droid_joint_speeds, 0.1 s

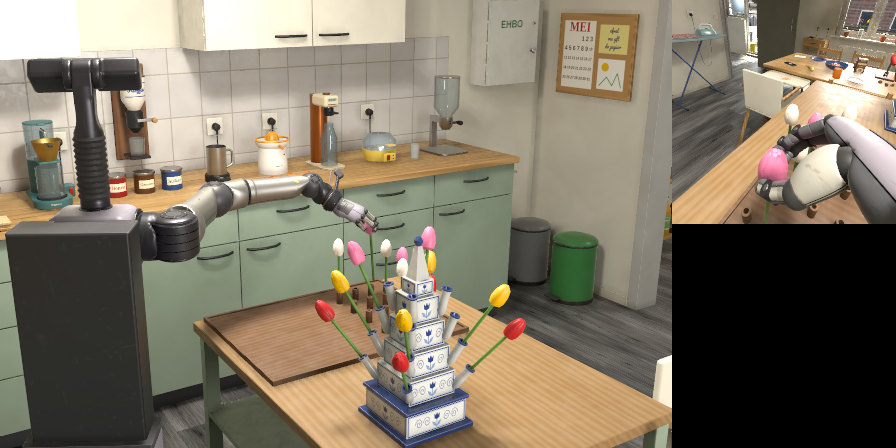R joints 92 4 -87 56 44 -50 114, 518 -613 218, 41 -54 -73, -79 -61 1, 25, tips 13 18 105, 20 55 105, 6 56 105, -8 35 51. Torso joints 823. Base. Camera -1532 -477 833, 96 -2 -28, -2 -100 -1

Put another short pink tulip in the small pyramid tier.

[0.59, 0.09, -0.12, -0.06, -0.19, -0.41, -0.36, 0.87, 0.009, 0.007, -0.002, 0.000, 0.000, 0.000, 0.000, 0.000, 0.000, 0.000, 0.000, 0.000, 0.000, 0.000, 0.000, 0.00]
